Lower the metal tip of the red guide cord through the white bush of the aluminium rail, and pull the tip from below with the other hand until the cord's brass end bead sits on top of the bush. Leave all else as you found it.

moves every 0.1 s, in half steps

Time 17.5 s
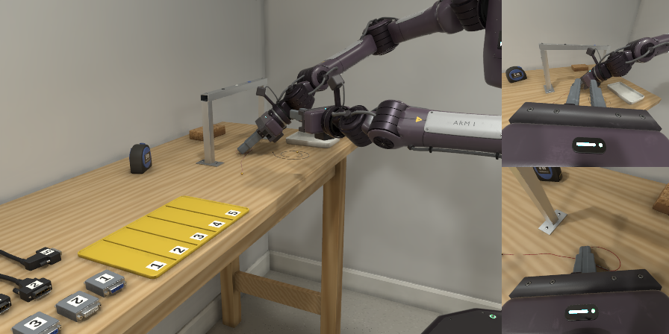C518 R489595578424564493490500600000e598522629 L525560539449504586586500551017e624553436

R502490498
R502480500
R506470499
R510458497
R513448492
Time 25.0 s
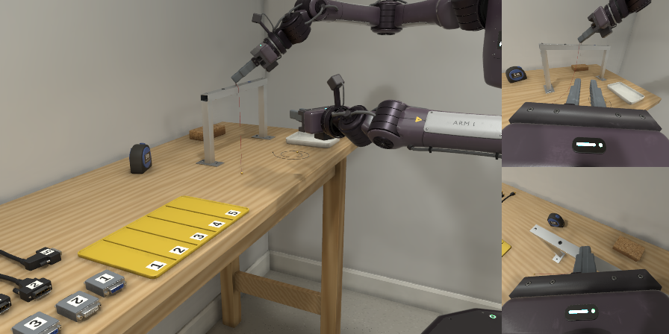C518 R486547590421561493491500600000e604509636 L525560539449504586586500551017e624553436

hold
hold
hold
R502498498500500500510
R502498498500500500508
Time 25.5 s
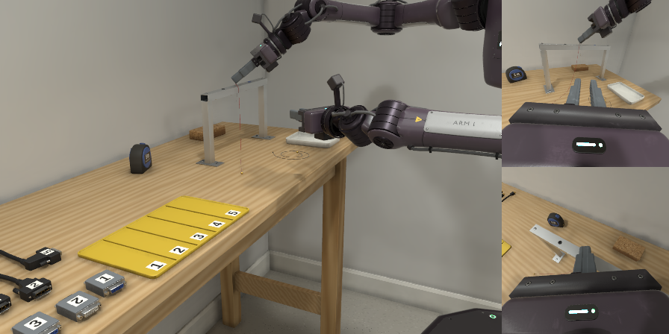C518 R486547590421561493491500600000e604509636 L525560539449504586586500551017e624553436

hold
hold
R504496499
hold
R504496497500500500507
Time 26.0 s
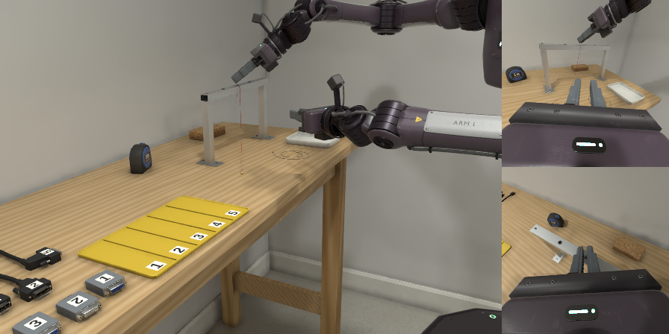C518 R486547590421561493491500600006e604509636 L525560539449504586586500551017e624553436

R502498498
hold
hold
hold
hold
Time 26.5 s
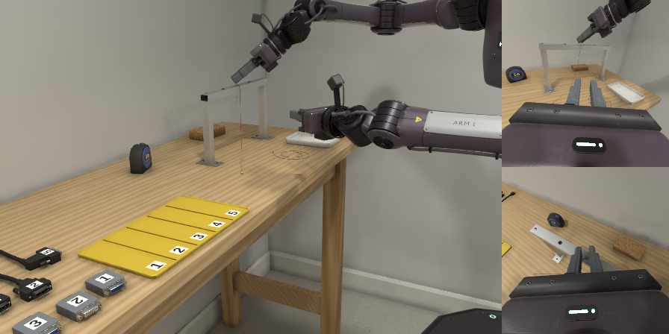C518 R486547590421562493491500600013e604509636 L525560539449504586586500551017e624553436

hold
hold
R504496499
R508494499
R514492500
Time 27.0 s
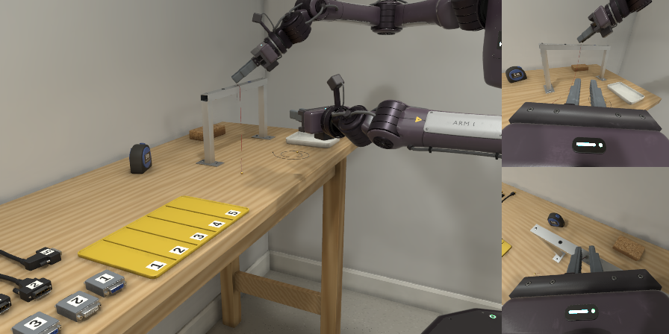C518 R486547590421562493491500600013e604509636 L524560539449504586586500551017e624553436

R522490501500498502500
R533490501499498506500
R543492504498498514500
R549498503497498523500
R551504503498500529500
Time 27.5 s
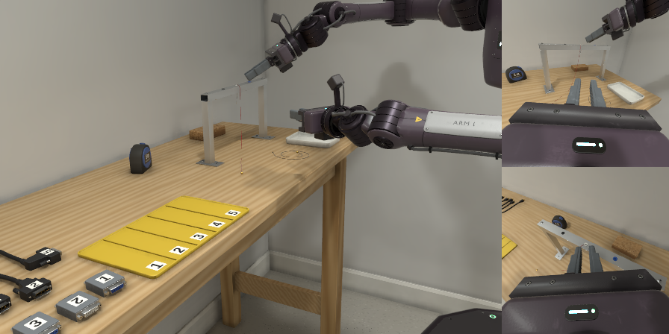C518 R496546591414551491490500599013e615503642 L525560539449504586586500551017e624553436

R547512501497500533500
R532522499495498535500
R518530501495500535500
R505540503497500535500
R494546503497500535500
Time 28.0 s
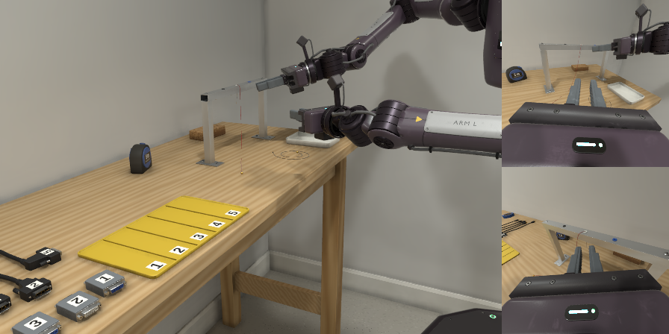C518 R502554591403522489489501599013e621500644 L525560539449504586586500551017e624553436

R492548501497500535500
R494542499499502533500
R498530498499502524500
R500518498500500514500
hold
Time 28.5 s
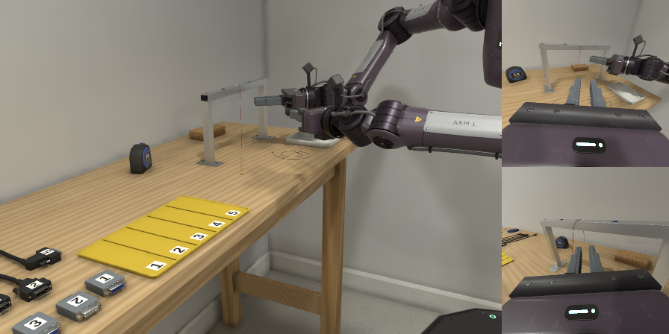C518 R500563592401501490490500599013e613515640 L525560539449504586586500551017e624553436

R502500498500500502500
hold
hold
hold
R492498497e487504494
R477498495
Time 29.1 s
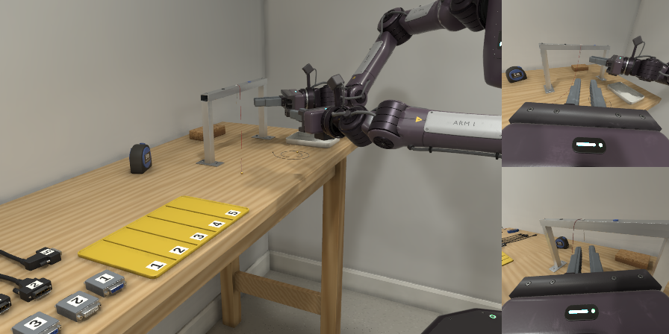C518 R499563592401500490490500599013e612516639 L525560539449504586586500551017e624553436

R463498493
R456502490498502502500
R458500492
R467500495500500500500
R477496497
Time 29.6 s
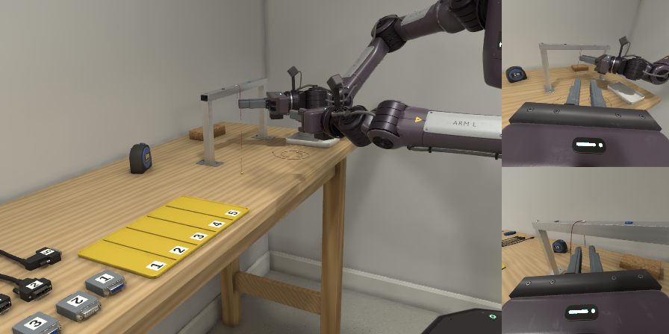C518 R488564590400499491491500600013e606521635 L524560539449504586586500551017e624553436

R488496498
R495496497
R500498498
hold
hold
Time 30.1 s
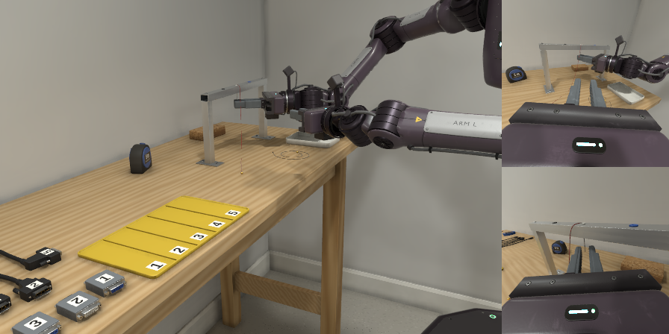C518 R486563590400499490490501600013e605522634 L525560539449504586586500551017e624553436

R504498499500500500487
hold
hold
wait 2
R502496498
R502498498
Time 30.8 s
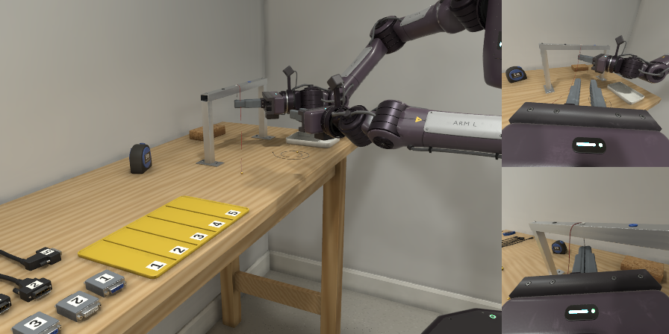C518 R486563590400499491491501600000e605521635 L525560539449504586586500551017e624553436

R502500498
R504506499502500500500
R510512499
R518516499 L502500502
R530516498 L499504506502500502500
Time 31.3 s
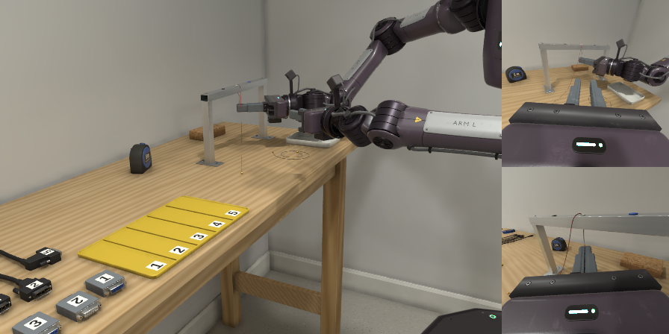C518 R488567590400500490490500600000e606522634 L524561539449503586586500551017e624553436

R539512492500498500500 L496508513505500503500
R541508478500492500500 L496510515
R541504462500486500500 L496510513502500502500
R539502448500482500500 L499506506502500502500
R538498440500480500500
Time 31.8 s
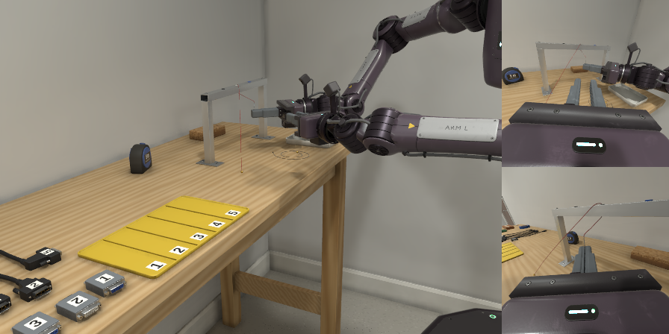C518 R499569581402500479479500598000e608521636 L523563542449500586586500551017e623554441

R535496436500480500500
R535498436500480500500
R537498436500480502500
R537498436500480502500
R537498436500478500500
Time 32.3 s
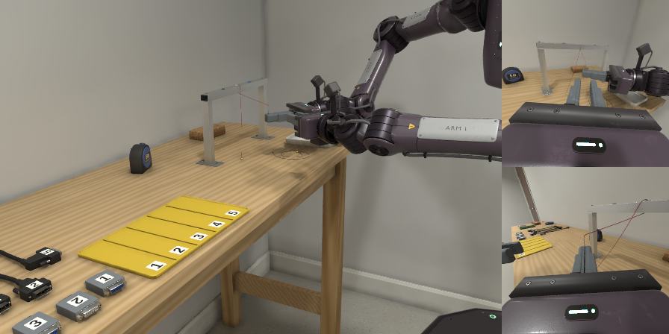C518 R508569563408500461461500592000e609522636 L523563542449500586586500551017e623554441

R537498438500478500500
R536498442500480500500
R532498445500482500500e491500495
R526498458500486500500
R516498473500492500500
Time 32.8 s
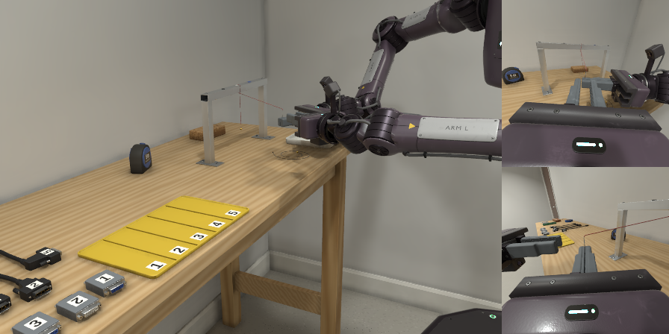C518 R516569551415500448448500585000e608522635 L523563542449500586586500551017e623554441

R510500486500496500500
hold
hold
hold
hold
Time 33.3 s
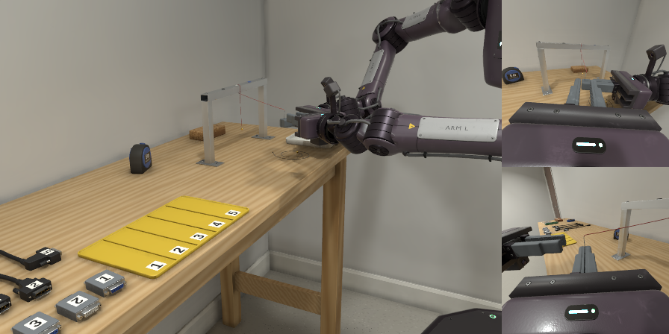C518 R517569549416500446446500584000e607522635 L523563542449500586586500551017e623554441

hold
hold
hold
hold
hold
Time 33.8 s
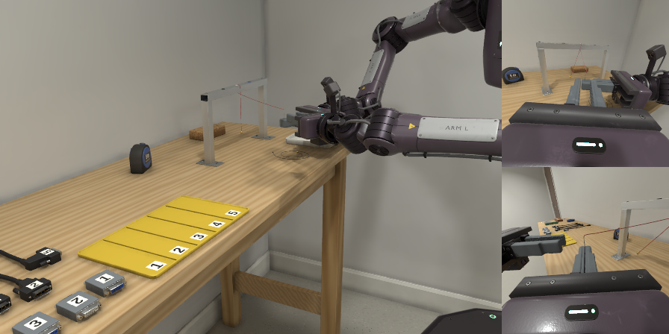C518 R517569549416500446446500584000e607522635 L523563542449500586586500551017e623554441

hold
hold
hold
hold
hold
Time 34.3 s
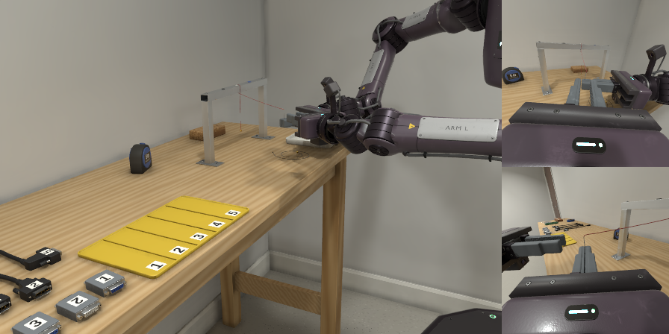C518 R517569549416500446446500584000e607522635 L523563542449500586586500551017e623554441

hold
hold
hold
hold
hold
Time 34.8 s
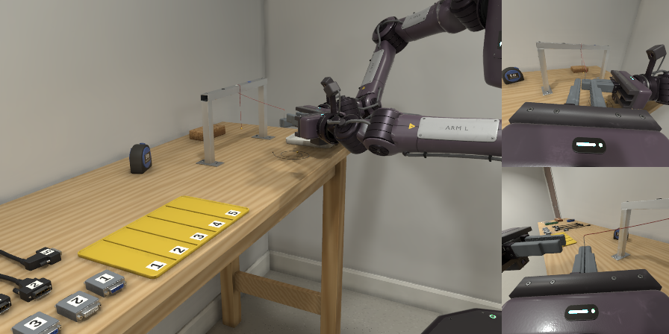C518 R517569549416500446446500584000e607522635 L523563542449500586586500551017e623554441

hold
hold
hold
hold
hold
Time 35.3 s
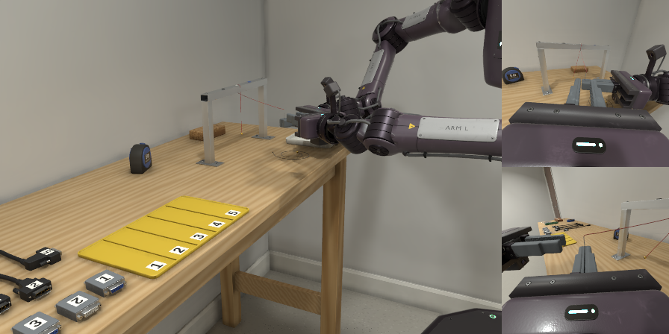C518 R517569549416500446446500584000e607522635 L523563542449500586586500551017e623554441

hold
hold
hold
hold
hold
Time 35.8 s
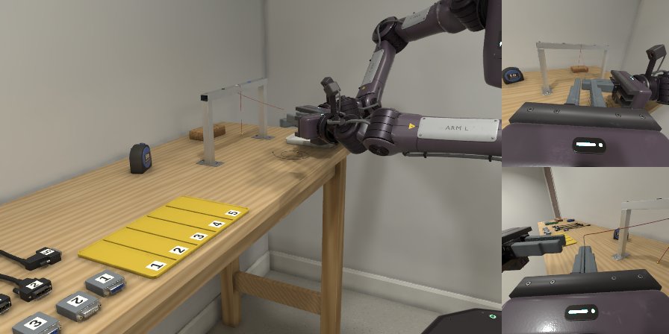C518 R517569549416500446446500584000e607522635 L523563542449500586586500551017e623554441

hold
hold
hold
hold
hold
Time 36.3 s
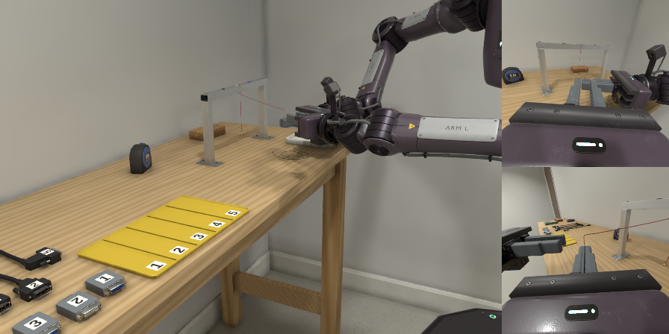C518 R517569549416500446446500584000e607522635 L523563542449500586586500551017e623554441

hold
hold
hold
hold
hold
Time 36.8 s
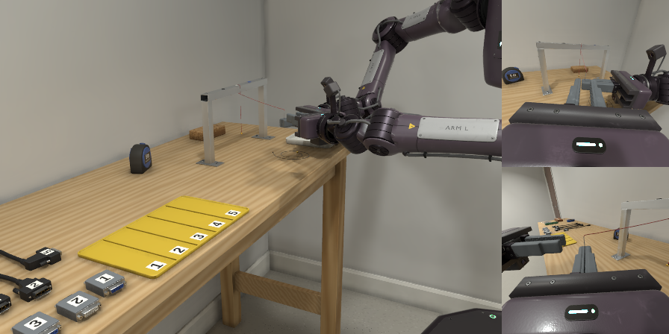C518 R517569549416500446446500584000e607522635 L523563542449500586586500551017e623554441

L502498500
L497498507
L490496518500500500497
R502498500 L484496531
L481496537
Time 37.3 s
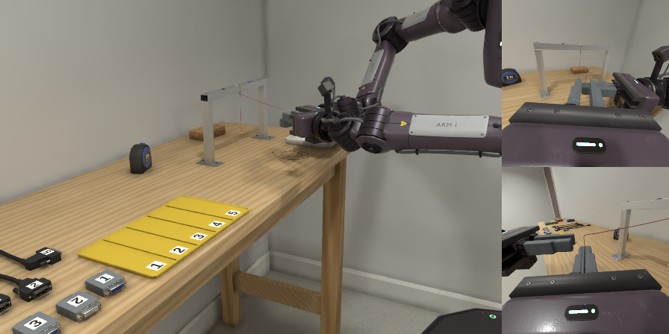C518 R517569549416500446446500584000e607522635 L520563547450500586586500550014e620553445

L485496533
L489498522502500502500
L495498511
L500498502500498500500
hold
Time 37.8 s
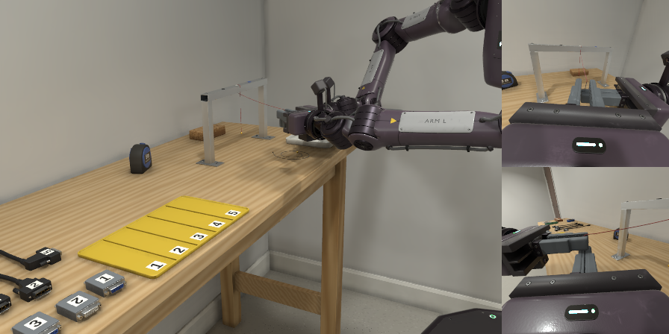C518 R517569549416500446446500584000e607522635 L517563552449499586586500551014e617552450

hold
L504498497500500500486
hold
hold
hold
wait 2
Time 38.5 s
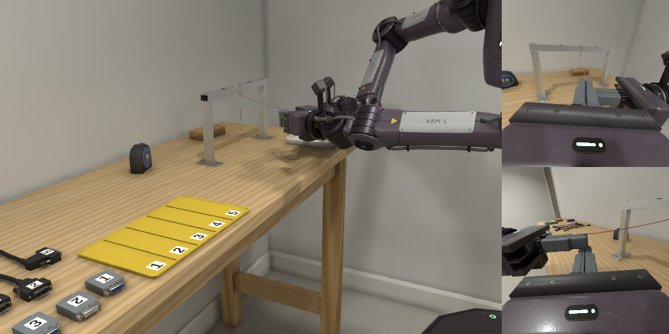C518 R517569549416500446446500584000e607522635 L517563551449500586586500551001e617552450

R502498500500500500510
R502498498500500500509
hold
hold
R502498500500500500509
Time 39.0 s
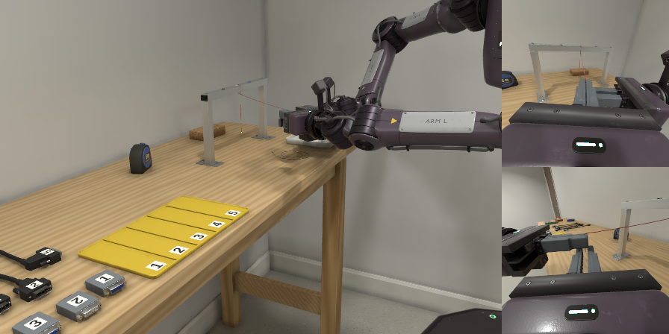C518 R517569549416500446446500584008e607522635 L517563552449500586586500551000e617552450

hold
hold
hold
hold
hold
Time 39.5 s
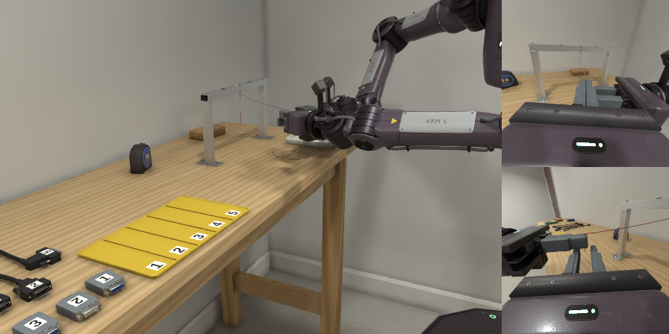C518 R516569549416500446446500584019e607522635 L517563551449500586586500551000e617552450

hold
hold
R504498497500500502504
R506496501
R513494504500500500511
R526490514 L505502495498500498500
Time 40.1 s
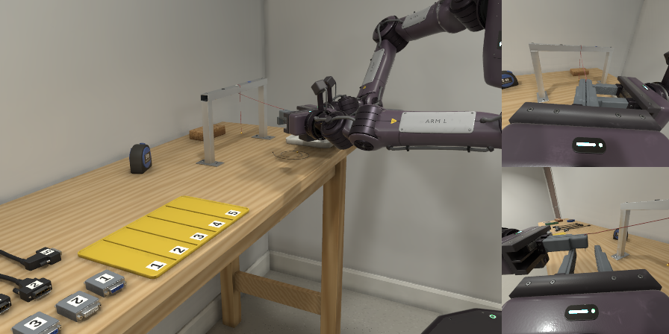C518 R517569550416500446446500584034e608522636 L517563551449500586586500551000e617552450

R544486524502500500511 L512506488495500497500
R553480533 L520518471487500494500
R557474534498500502505 L529534451478500489500
R550482527 L540534444476500485500
R535488517 L544538439471500484500
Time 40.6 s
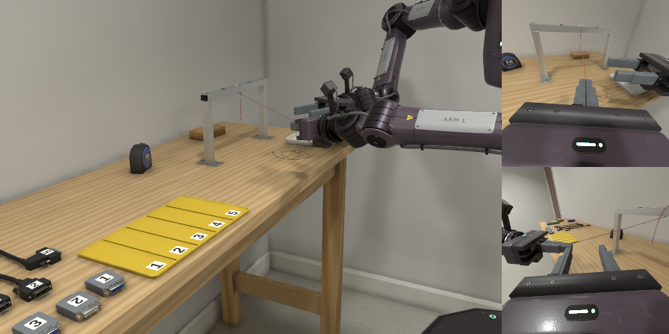C518 R531564558415500447447500585051e616512641 L525570541450519584586500551000e620551439

R518494510 L544540441471502484500
R507496503 L542538443473502484500e514486456
L534530455478500487500
R502498500 L524518468484500490500
L514508482491500495500
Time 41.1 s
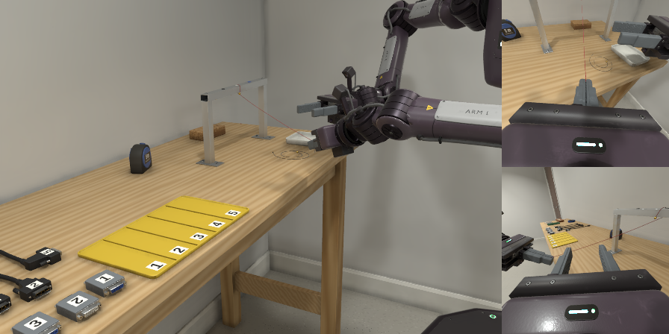C518 R532564559415500447447500585051e617511642 L533578530454541579586500551000e624548428

L507502493
hold
hold
hold
hold
hold
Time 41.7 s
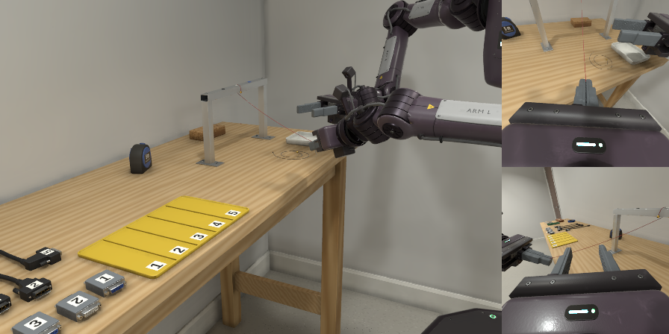C518 R532564559415500447447500585051e617511642 L533579529454542578586500551000e624548427

hold
L506500497
L507500493
L508502489
L510502486
L512502486
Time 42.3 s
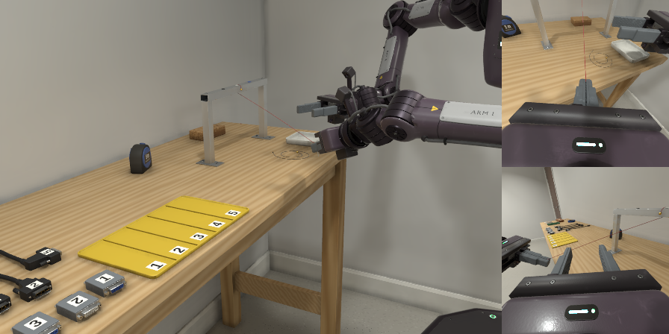C518 R532564559415500447447500585051e617511642 L535579527454542578586500551000e626548425

L512502486
L512502486
L512502486
L512502486
L510502486
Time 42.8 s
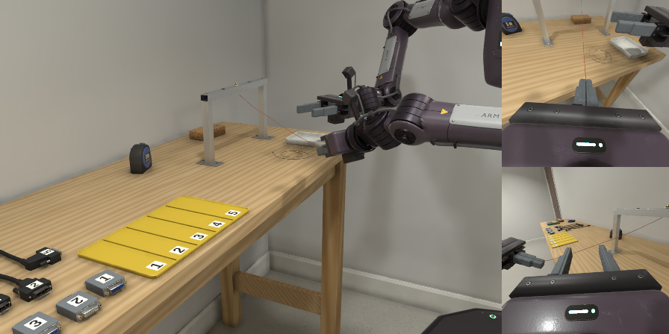C518 R532564559415500447447500585051e617511642 L538580524454542578586500551000e629548422

L509502491
L507500493
L505500493
hold
hold
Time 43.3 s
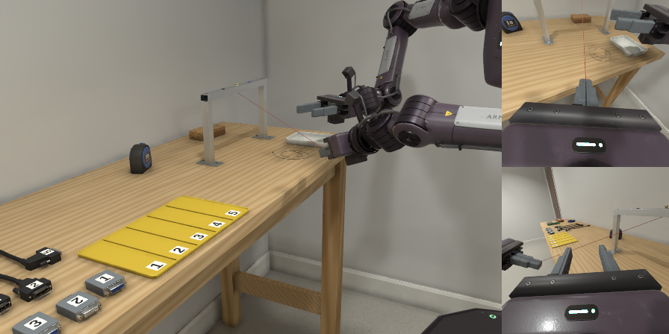C518 R532564559415500447447500585051e617511642 L539581522454542578586500551000e630548421

hold
L499502506
L490506516
L480510527
L469516539
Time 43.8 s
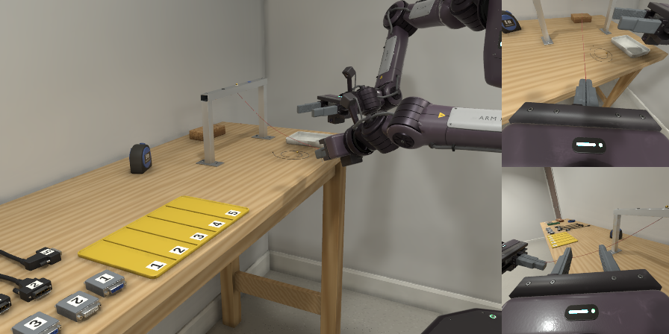C518 R532564559415500447447500585051e617511642 L536583525454542578586500551000e627549425

L466518545
L468518543
L473516536500500500500
L476516532
L478516529
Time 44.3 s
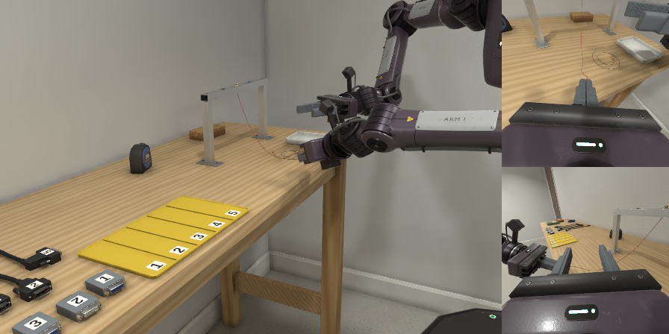C518 R532564559415500447447500585051e617511642 L527588537455542579586499550000e619549437

L478516529500500500510
L480512527500500500508
L483510523500500500521
L490508514
L497502507500498502517
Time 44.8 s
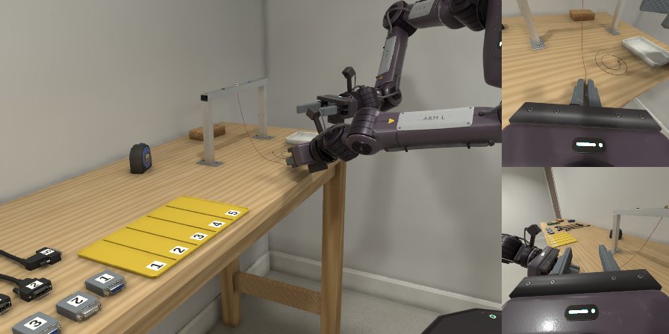C518 R532564559415500447447500585051e617511642 L521592544455542579587499550006e614547447

L500500500
L502498500500500500500
hold
hold
L504496497
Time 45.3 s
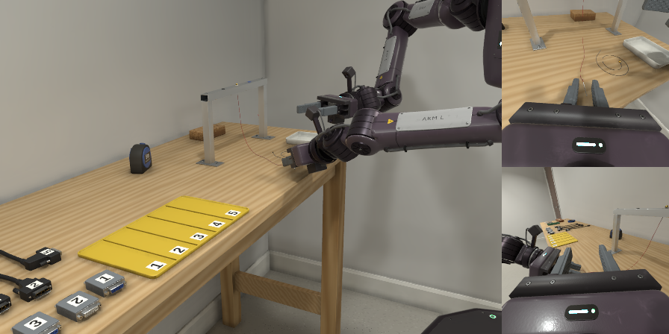C518 R532564559415500447447500585051e617511642 L521592544454542578586500551024e614547447

L505490495
L509478491
L510466484500500500511
L514452474
L521440467500500500529e510494458
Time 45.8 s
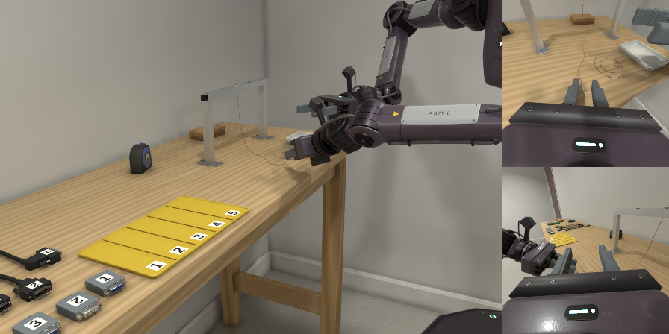C518 R532564559415500447447500585051e617511642 L523585541454542578586500551024e615546441

L527432460e515492453
L526430458500500500528e513488454
L521444465
L515464478
L506482489
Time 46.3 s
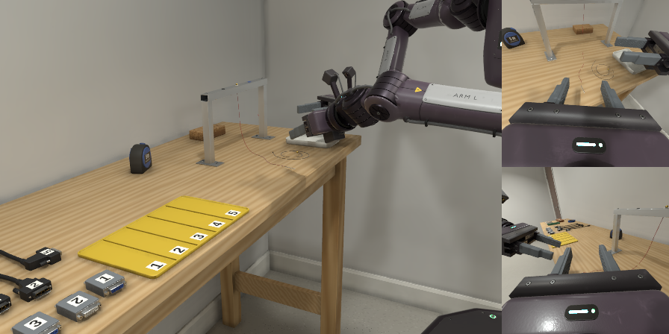C518 R532564559415500447447500585051e617511642 L528570531454542578586500551060e619544430

L503494495
hold
hold
hold
hold
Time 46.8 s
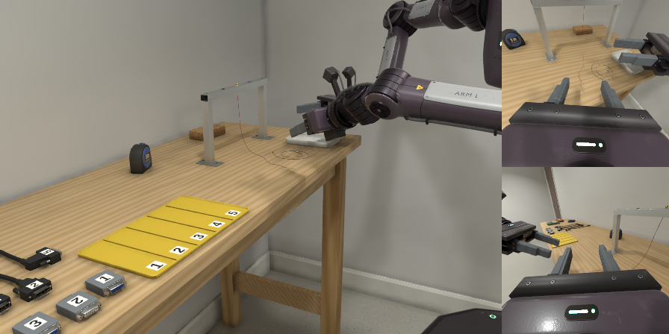C518 R532564559415500447447500585051e617511642 L529570531454542578586500551060e619544430

hold
hold
L502498500
hold
hold
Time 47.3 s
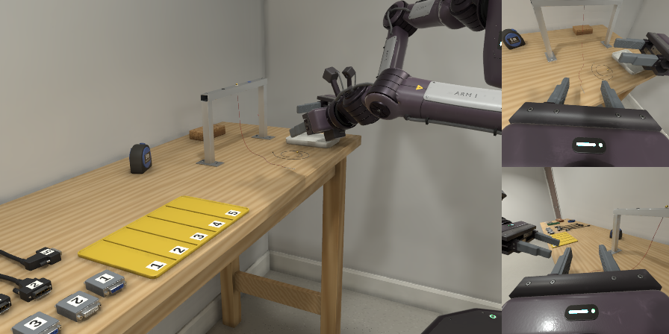C518 R532564559415500447447500585051e617511642 L528570531454542578586500551060e619544430

hold
hold
hold
hold
hold
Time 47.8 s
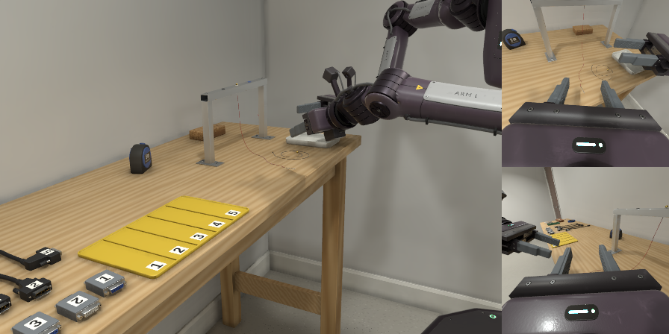C518 R532564559415500447447500585051e617511642 L528570531454542578586500551060e619544430

hold
hold
hold
hold
hold
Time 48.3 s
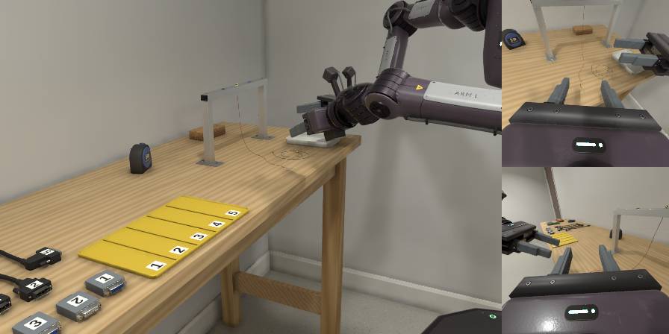C518 R532564559415500447447500585051e617511642 L528570531454542578586500551060e619544430

hold
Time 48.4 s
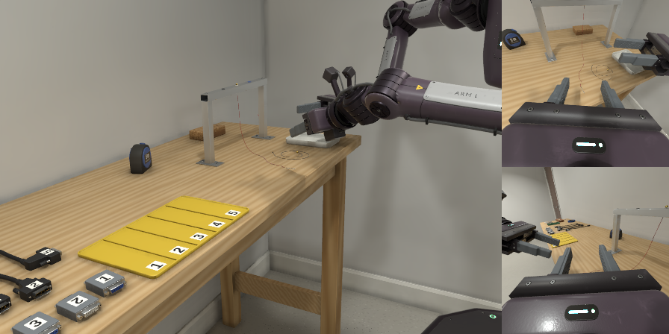C518 R532564559415500447447500585051e617511642 L528570531454542578586500551060e619544430

hold
hold
hold
hold
hold
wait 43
done
